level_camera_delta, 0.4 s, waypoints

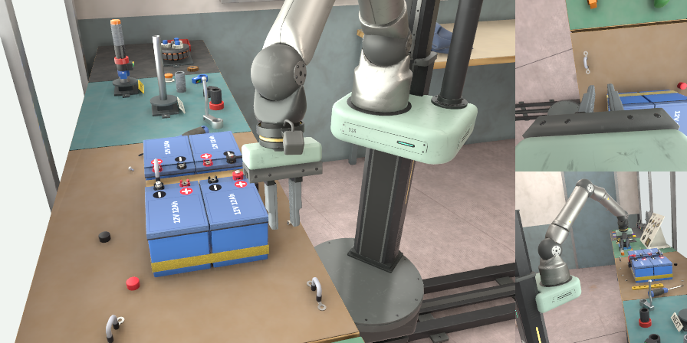R 38 412 570, 5 98 -20, -97 0 -24, 23. Camera 1312, 0 50 87, 100 1 0

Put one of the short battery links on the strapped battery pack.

R552560455523500506502
